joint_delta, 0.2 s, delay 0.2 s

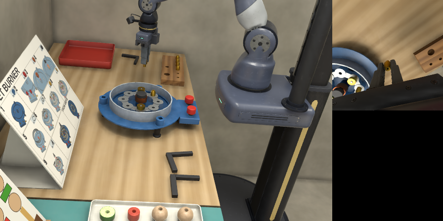R joints 16 36 99 -1 46 6, 450 -115 137, 0 -1 -100, -37 -93 1, 16. Torso joints 550. Base. Camera 486 1201 701, -9 -86 -51, -99 4 11

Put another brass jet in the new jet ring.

R364517452509531463484 B500500500
